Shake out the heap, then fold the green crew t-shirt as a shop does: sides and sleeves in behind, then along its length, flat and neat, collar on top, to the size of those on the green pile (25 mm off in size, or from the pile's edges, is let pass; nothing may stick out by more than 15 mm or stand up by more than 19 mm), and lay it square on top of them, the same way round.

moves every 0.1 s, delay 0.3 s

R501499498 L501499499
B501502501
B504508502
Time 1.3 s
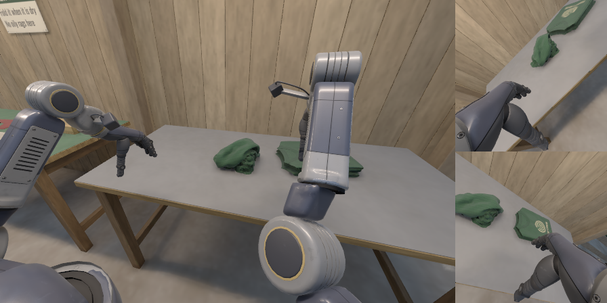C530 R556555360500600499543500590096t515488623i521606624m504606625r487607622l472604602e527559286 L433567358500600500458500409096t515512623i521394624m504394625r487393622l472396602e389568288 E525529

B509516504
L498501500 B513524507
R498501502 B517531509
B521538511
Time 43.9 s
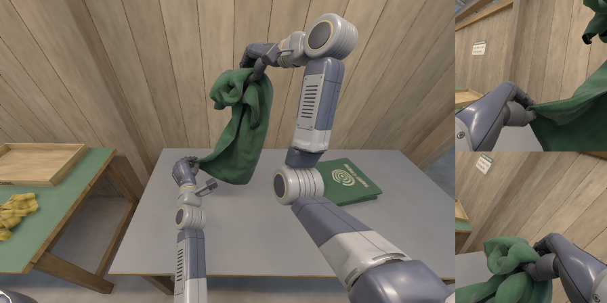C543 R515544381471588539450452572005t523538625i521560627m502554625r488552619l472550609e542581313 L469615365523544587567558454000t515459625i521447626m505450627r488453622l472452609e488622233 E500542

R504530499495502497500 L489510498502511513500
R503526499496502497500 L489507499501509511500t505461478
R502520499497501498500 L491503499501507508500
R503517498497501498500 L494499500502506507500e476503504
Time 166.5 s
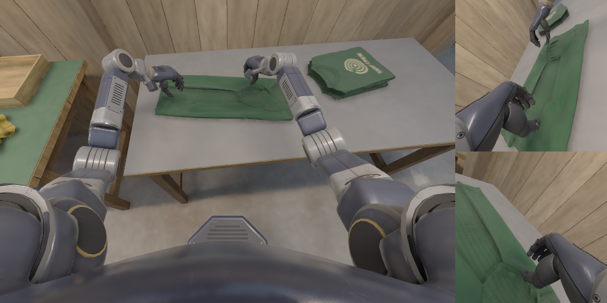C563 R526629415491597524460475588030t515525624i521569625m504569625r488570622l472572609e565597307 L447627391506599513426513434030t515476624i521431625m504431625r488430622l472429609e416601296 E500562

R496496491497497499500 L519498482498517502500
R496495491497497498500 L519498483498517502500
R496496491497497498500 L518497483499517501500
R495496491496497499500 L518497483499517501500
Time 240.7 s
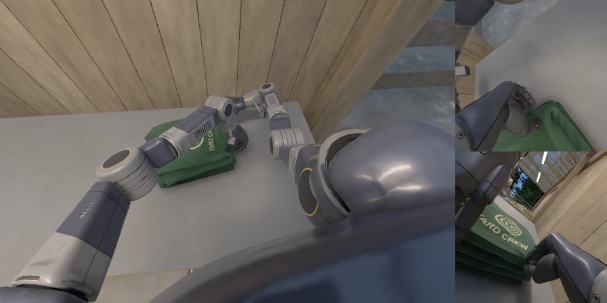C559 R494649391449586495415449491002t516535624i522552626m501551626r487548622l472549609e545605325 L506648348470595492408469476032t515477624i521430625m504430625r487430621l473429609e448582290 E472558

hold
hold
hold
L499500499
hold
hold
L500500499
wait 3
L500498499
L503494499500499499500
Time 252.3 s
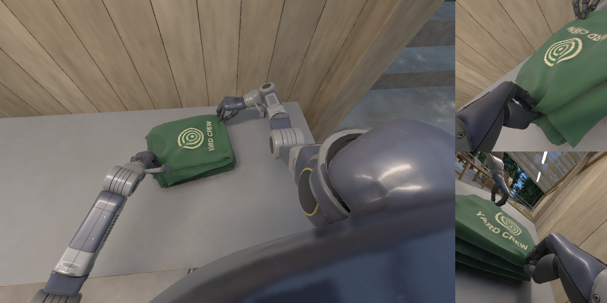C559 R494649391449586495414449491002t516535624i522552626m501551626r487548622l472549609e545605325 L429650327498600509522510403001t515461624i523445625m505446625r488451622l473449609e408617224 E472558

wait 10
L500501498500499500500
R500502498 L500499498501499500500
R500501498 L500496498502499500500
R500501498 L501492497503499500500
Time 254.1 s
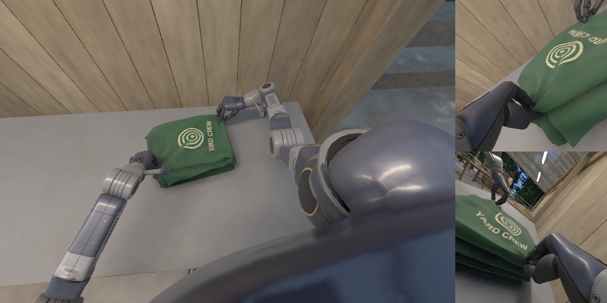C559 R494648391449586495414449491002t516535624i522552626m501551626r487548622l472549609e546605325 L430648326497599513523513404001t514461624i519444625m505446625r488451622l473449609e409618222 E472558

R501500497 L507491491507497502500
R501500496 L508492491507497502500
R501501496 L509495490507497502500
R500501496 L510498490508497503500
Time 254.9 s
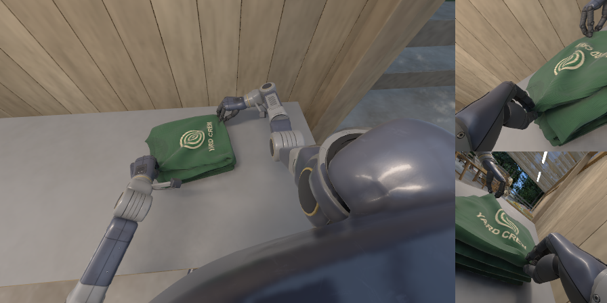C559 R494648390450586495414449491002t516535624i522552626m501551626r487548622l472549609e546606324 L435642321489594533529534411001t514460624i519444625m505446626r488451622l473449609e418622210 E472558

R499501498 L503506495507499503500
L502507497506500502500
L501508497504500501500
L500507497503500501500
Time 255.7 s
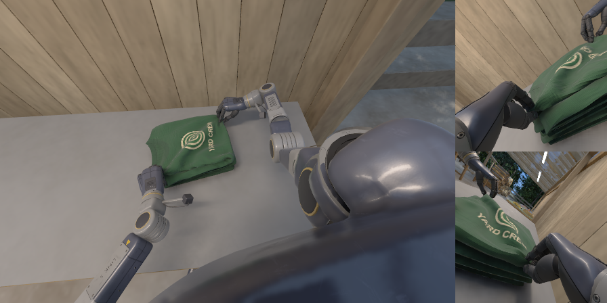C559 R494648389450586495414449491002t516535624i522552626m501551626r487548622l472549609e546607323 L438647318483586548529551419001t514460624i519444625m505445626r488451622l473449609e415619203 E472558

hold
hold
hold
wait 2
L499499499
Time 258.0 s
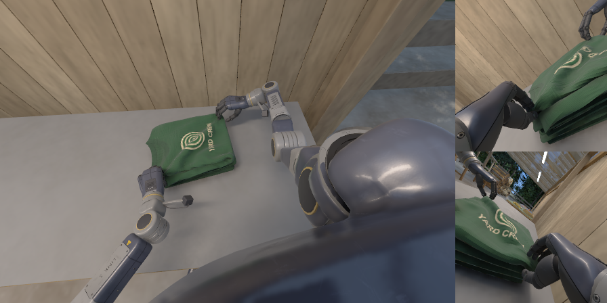C559 R497647390450586495414450491029t515525624i521568625m504569625r488569622l473571609e547606324 L438647318483585549529552420001t514460624i518444625m505445626r488451622l473449609e413618204 E472558

hold
R501498498
R503494498500500499500e505500499
R506489498500500498500
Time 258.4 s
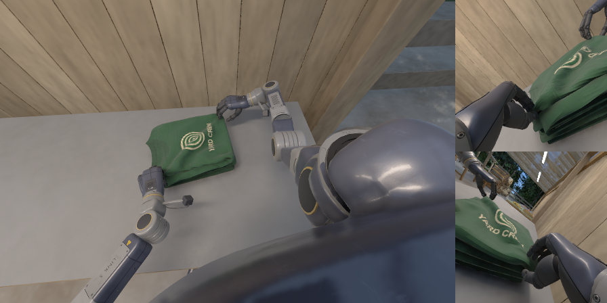C559 R497646390450586495414450491029t515525624i521568625m504568625r488569622l473571609e547606324 L438648318483585549529552420001t514460624i518444625m505445626r488451622l473449609e413618204 E472558

R509484497501500497500
R509481494501500496500
R506482489500501496500
R502486483500501495500
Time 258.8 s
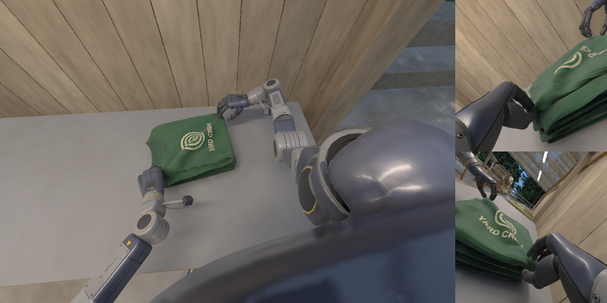C559 R498644390451587495413451491029t515525624i521568625m504568625r488569622l473571609e549606323 L438648318483585549529552420001t514460624i518444625m505445626r488451622l473449609e413618204 E472558

R500489476501501495500
R500490469500501496500
R500492464500501496500
R500494462500501495500
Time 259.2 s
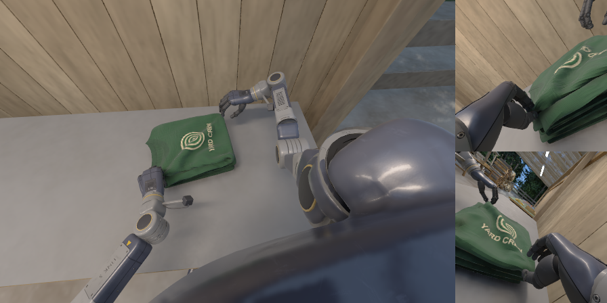C559 R501637386457590496410457492029t515525624i521568625m504568625r488569622l473571609e550610318 L438648318483585549529552420001t514460624i518444625m505445626r488451622l473449609e412618204 E472558

R500496464500501495500
R499497466500501496500
R498499467500501496500
R497500468500500496500
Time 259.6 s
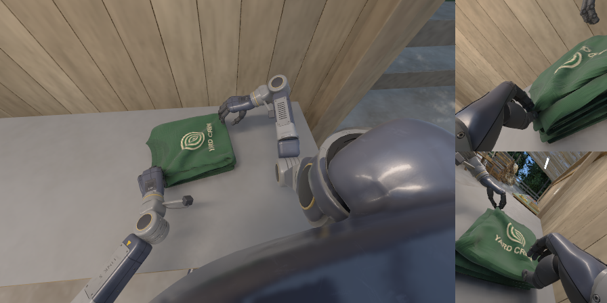C559 R502634371464593498407464494029t515525624i521568625m504568625r488569622l473571609e550619306 L438648318483585549529552420001t514460624i518444625m505445626r488451622l473449609e413618204 E472558

R496500468500500496500
R496500469500500495500
R496501472500500496500
R496502475500500497500
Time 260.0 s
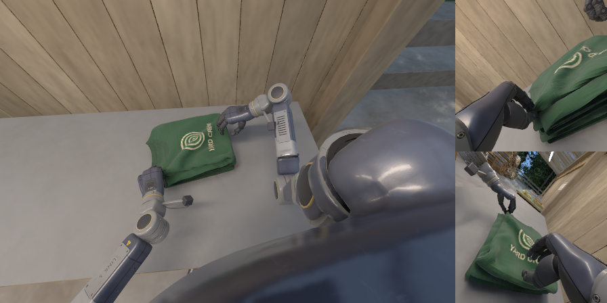C559 R501633357470595499405470495029t515525624i521568625m504568625r488569622l473571609e549624295 L438648318483585549529552420001t514460624i518444625m505445626r488451622l473449609e413618204 E472558

R497502481500500497500
R498501487
R499500493
R500500497500500500500
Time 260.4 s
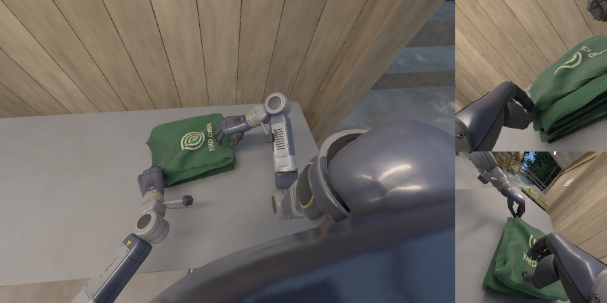C559 R499634345476597499403476495029t515525624i521568625m504568625r488569622l473571609e547627285 L438648318483585549529552420001t514460624i518444625m505445626r488451622l473449609e413618204 E472558

hold
hold
hold
hold
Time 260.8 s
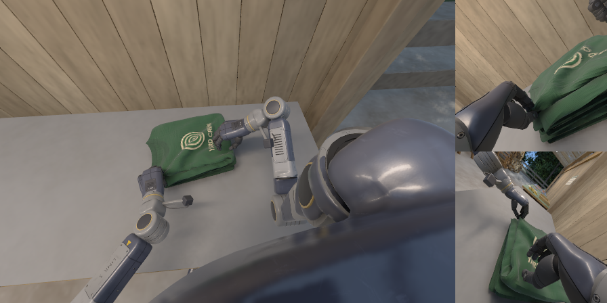C559 R499635341477597499403477495029t515525624i521568625m504568625r488569622l473571609e546628282 L438648318483585549529552420001t514460624i518444625m505445626r488451622l473449609e413618204 E472558

hold
R501500500
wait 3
Rt504502501i500505501m500501501
Rt528515498i501522500m499514504r500505501l500501500
Rt547534485i504549491m499539503r499520503l497510500
Rt545551468i505558479m500568487r497546496l492525495
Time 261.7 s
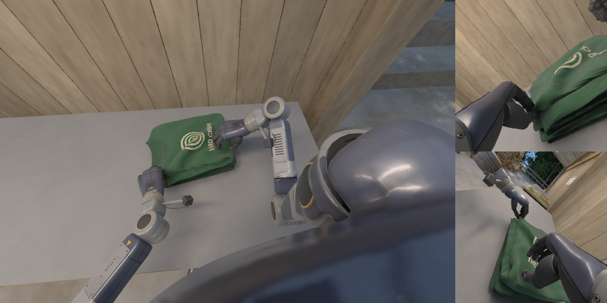C559 R499635342477597499403477495029t515525624i521568625m504568625r488569622l473571609e546628282 L438648318483585549529552420001t514460624i518444625m505445626r488451622l473449609e413618204 E472558

Rt519558457i504546477m501564476r496559483l489540485
Rt493548462i502526481m501538479r496550475l492536481
Rt485527479i501511490
Rt490511492i500504495m500507493r499511490l499508493
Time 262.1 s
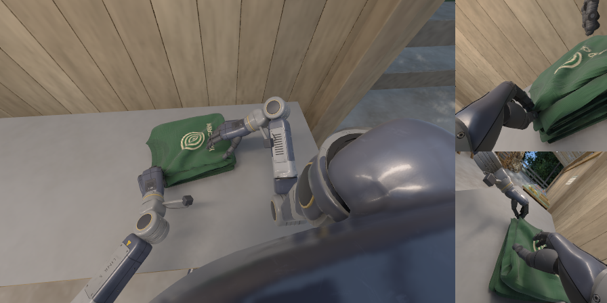C559 R499635342477597499403477495044t568566603i525625613m504625623r485605623l467589607e546628282 L438648318483585549529552420001t514460624i518444625m505445626r488451622l473449609e413618204 E472558

Rt495503498r500504495l499506494
R500501499t498501500i500501499m500503496
R499503500500500499500t499500501i501503496
R498506501500500497500
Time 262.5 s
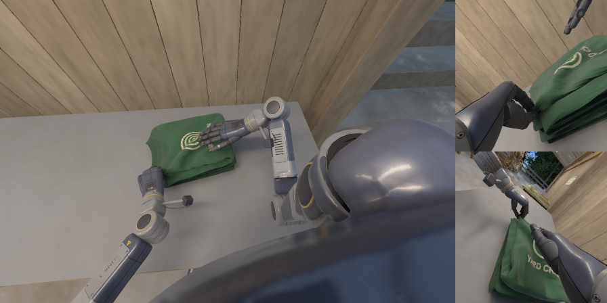C559 R499635342477597499403477495028t557604573i526641600m504652604r482644599l461619589e546628282 L438648318483585549529552420001t514460624i518444625m505445626r488451622l473449609e413618204 E472558

R498509502500500497500i500501499
R497511502501500496500i500500499
R497513502501500495500i500501499
R497514501500500495500i500502497
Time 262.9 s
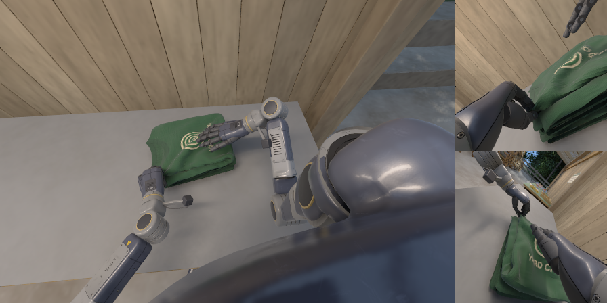C559 R498637342480598499402480495029t556604574i527641600m504653602r482645597l460623585e546628282 L438648318483585549529552420001t514460624i518444625m505445626r488451622l473449609e413618204 E472558

R497514501500500496500
R498515501500500496500i500502497
R499515501i500502497
R499515500
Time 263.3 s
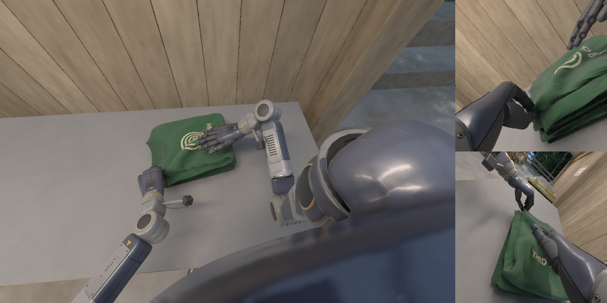C559 R497643343487599499401487495029t556604574i526642599m504653602r482645597l460623585e546628282 L438648318483585549529552420001t514460624i518444625m505445626r488451622l473449609e413618204 E472558

R499516499501500500500
R499515499
R500511499
R502508498
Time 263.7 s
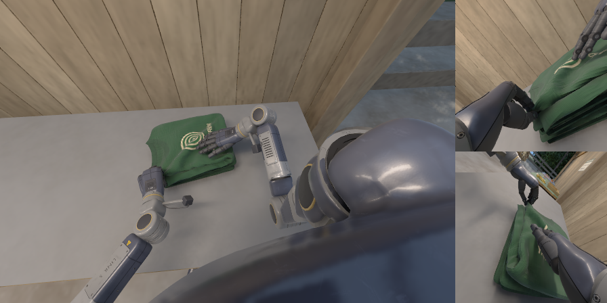C559 R497650344490599499401490495028t556604574i526641600m504653602r482645597l460623585e545628281 L438648318483585549529552420001t514460624i518444625m505445626r488451622l473449609e413618204 E472558

R504505497
R505503497
R505500497
R504499497
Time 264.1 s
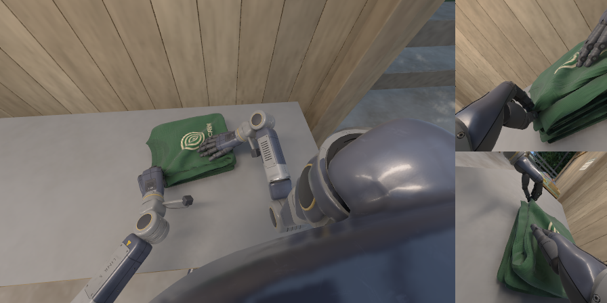C559 R497655344490599500401490495028t556604574i526641600m504653602r482645597l460623585e545628278 L438648318483585549529552420001t514460624i518444625m505445626r488451622l473449609e413618204 E472558

R505500496
R506500495
R507499495
R508499496
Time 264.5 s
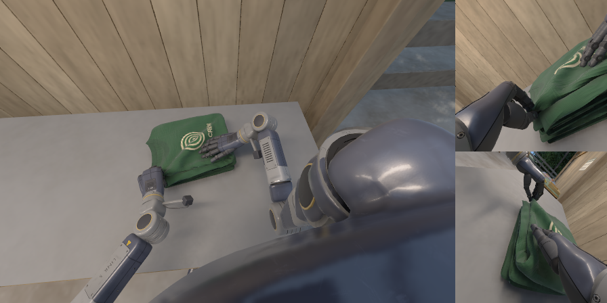C559 R499655343490599500401490495028t556604574i526641600m504653602r482645597l460623585e545629277 L438648318483585549529552420001t514460624i518444625m505445626r488451622l473449609e413618204 E472558

R508500496
R507500495
R507499494
R507499495
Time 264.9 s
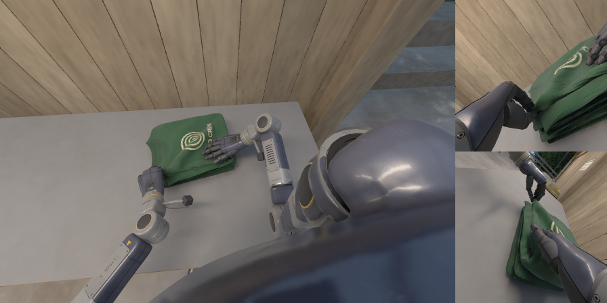C559 R502655341490599500401490495028t556604574i526641600m504653602r482645597l460623585e544629275 L438648318483585549529552420001t514460624i518444625m505445626r488451622l473449609e413618204 E472558

R507500496
R506500496
R504500496
hold
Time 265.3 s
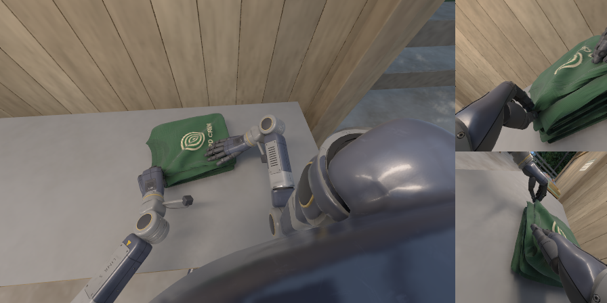C559 R505655339490599500401490495028t556604574i526641600m504653602r482645597l460623585e544629272 L438648318483585549529552420001t514460624i518444625m505445626r488451622l473449609e413618204 E472558

R501499499
hold
hold
hold
hold
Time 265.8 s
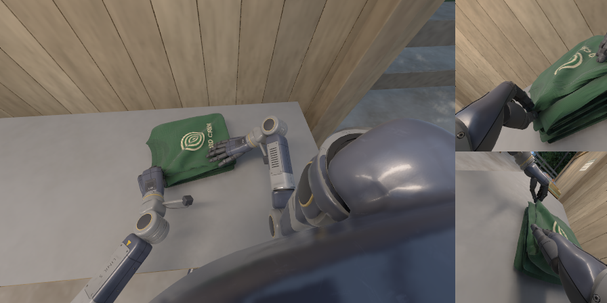C559 R506656338490599500401490495028t556604574i526641600m504653602r482645597l460623585e543629271 L438648318483585549529552420001t514460624i518444625m505445626r488451622l473449609e413618204 E472558

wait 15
R500501499
R500503499
hold
R501501499
hold
hold
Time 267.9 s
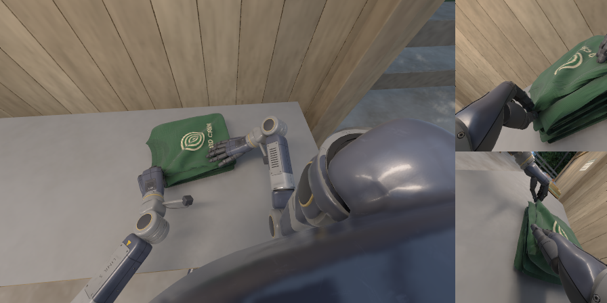C559 R506656338490599500401490495028t556604574i526641600m504653602r482645597l460623585e543629271 L438648318483585549529552420001t514460624i518444625m505445626r488451622l473449609e413618204 E472558

R500500499
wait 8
R502500499
R504500498
R505500497
R506500497
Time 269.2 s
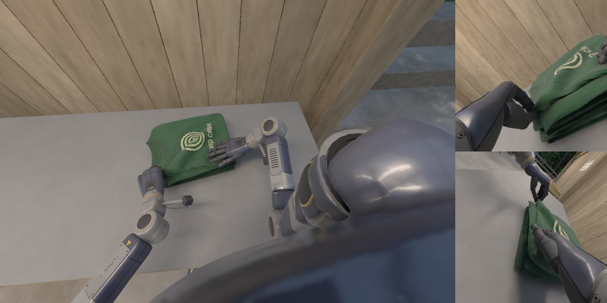C559 R506657338490599500401490495028t556604574i526641600m504653602r482645597l460623585e543629271 L438648318483585549529552420001t514460624i518444625m505445626r488451622l473449609e413618204 E472558

R506500498
R505500498
R504499497
R504499497
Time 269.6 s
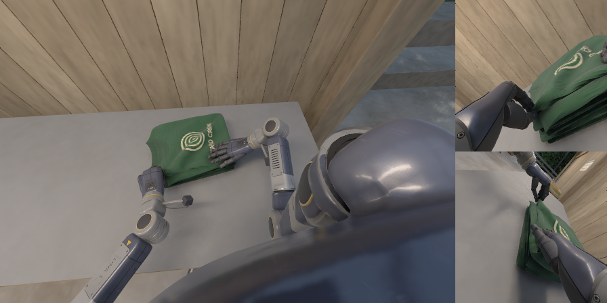C559 R508657337490599500401490495029t556604574i526641600m504653602r482645597l460623585e543629270 L438648318483585549529552420001t514460624i518444625m505445626r488451622l473449609e413618204 E472558

R503500498
hold
hold
hold
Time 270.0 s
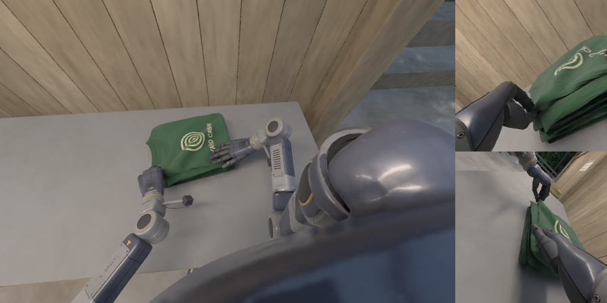C559 R510657337490599500401490495029t556604574i526641600m504653602r482645597l460623585e543629269 L438648318483585549529552420001t514460624i518444625m505445626r488451622l473449609e413618204 E472558

R500502499
R500503499
hold
Ri501503496
R501501499i501503495
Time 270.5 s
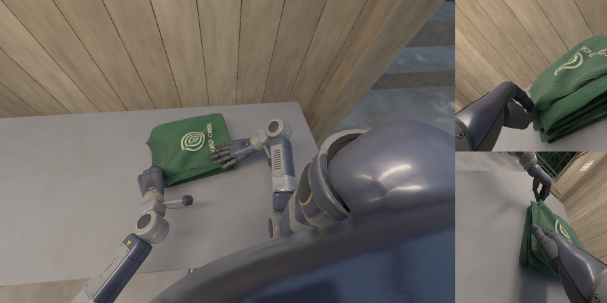C559 R510657336490599500401490495029t556604574i526641600m504654602r482645597l460623585e543629269 L438648318483585549529552420001t514460624i518444625m505445626r488451622l473449609e413618204 E472558

Ri501504495
Ri501504494
Ri501503495m501499501
R500501499m501499502
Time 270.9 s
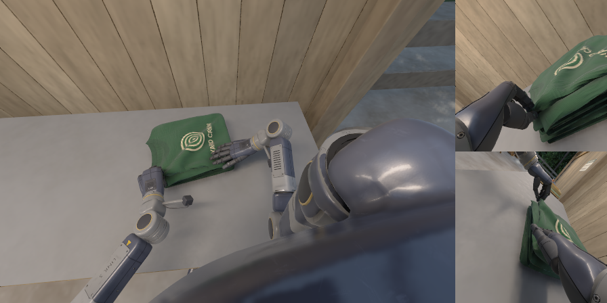C559 R510658336489599500401489495029t556604574i526642599m504654601r482645597l460623585e543629269 L438648318483585549529552420001t514460624i518444625m505445626r488451622l473449609e413618204 E472558

Ri500501498
hold
Rr500500501
Rm501500500
hold
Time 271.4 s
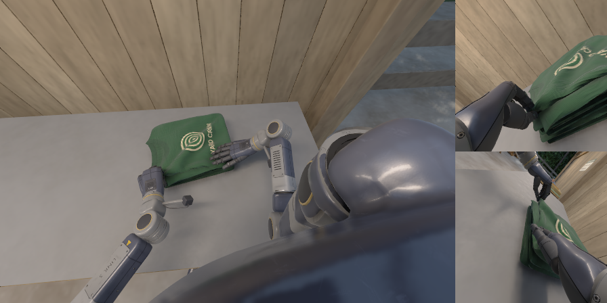C559 R510658336489599500401489495030t556604574i526643598m504654602r482645597l460623585e542629269 L438648318483585549529552420001t514460624i518444625m505445626r488451622l473449609e413618204 E472558

Rm500500499
hold
R501501499i501502496m500498501
R502501499i501502495m500497502r500499500
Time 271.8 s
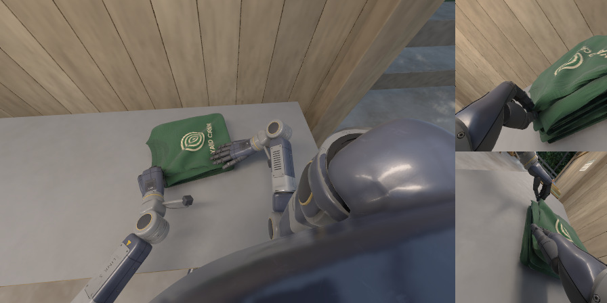C559 R510658336489599500401489495030t556604574i526643598m505654601r482645597l460623585e542629269 L438648318483585549529552420001t514460624i518444625m505445626r488451622l473449609e413618204 E472558

R504500499i501503494m501497503
R505500499i501503493
R505500499i500500501m501497504
R505500498i500500502m500498503
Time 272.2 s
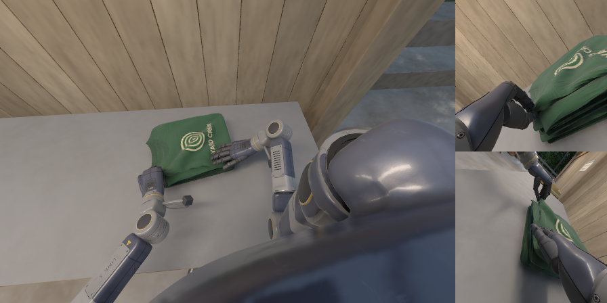C559 R510658336489599500401489495030t556604574i527644596m504653601r482645597l460623585e542629269 L438648318483585549529552420001t514460624i518444625m505445626r488451622l473449609e413618204 E472558

R505500498i500498503
R505500499i499497503m500497503
R505500499m500497504
R504500498
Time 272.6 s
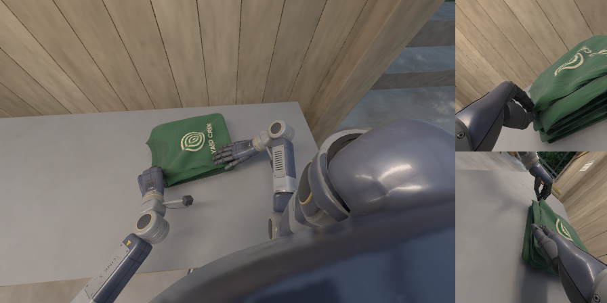C559 R512658336489599500401489495031t556604574i527646594m504654601r482645597l460623585e542629268 L438648318483585549529552420001t514460624i518444625m505445626r488451622l473449609e413618204 E472558

R504500498i500500501
hold
Rm501496504
hold
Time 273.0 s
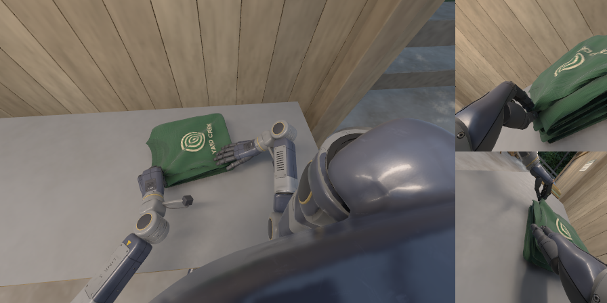C559 R514658336489599500401489495030t556604574i526643596m504654601r482645597l460623585e542629268 L438648318483585549529552420001t514460624i518444625m505445626r488451622l473449609e413618204 E472558

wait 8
Rm500497504
hold
hold
R501498500 L501499498t505467483i502518492m500511495r500499500l499499500
R502496500 L502498497t503484492i502507496m500502497r499491501l498492501
R502494500 L501497496t501507499i502492500m499490499r500484501l499483501
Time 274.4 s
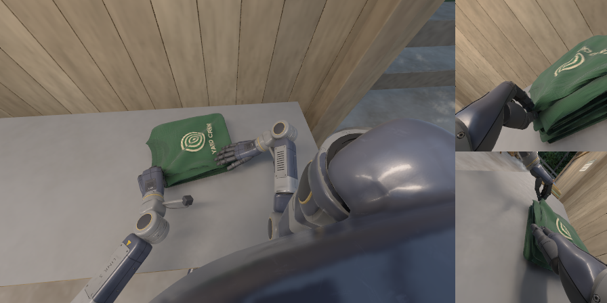C559 R514658336489599500401489495030t556604574i526644597m504654602r482644597l460623585e542629268 L438648318483585549529552420001t514460624i518444625m505445626r488451622l473449609e413618204 E472558

R502494499 L501497496t500517501i501487501m500488499r500479501l501481500
R501494499 L502498496t499519501i501486501m500486500r500487499l501488499
R501494500m500500499 L502498495i501492500m500492500r500493499l501493499
R501494500m500502497 L501498495t500504500i500498500
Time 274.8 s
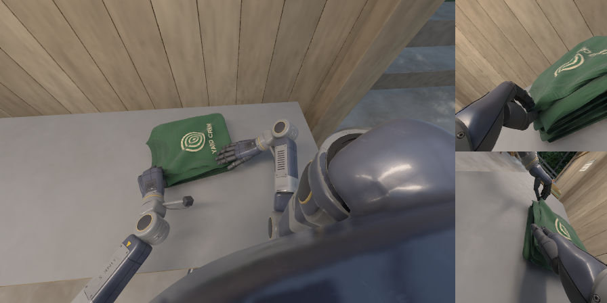C559 R515657336489599500401489495029t556604574i527644597m505652604r482644597l460623585e542629269 L438647317483585549529552420004t516460623i520441624m504442625r487443622l471441610e412617204 E472558

R501494499 L501498496
R502494499m500502498 L501498496t500499500m500501500
R502494499 L501498496t500499500
L501498497
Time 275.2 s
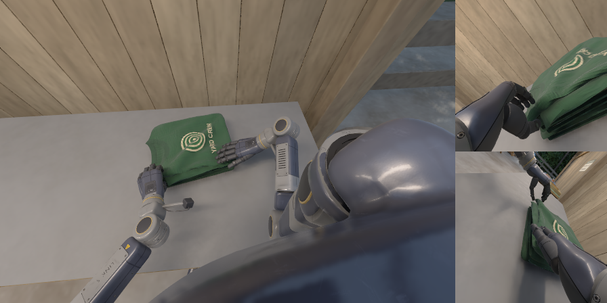C559 R515654336490599500401490495029t556604574i527644597m505651604r482644597l460623585e543629270 L439646315483585549529552420034t515478624i521429625m504429625r487429622l472427609e411617203 E472558

hold
L501500499
hold
hold
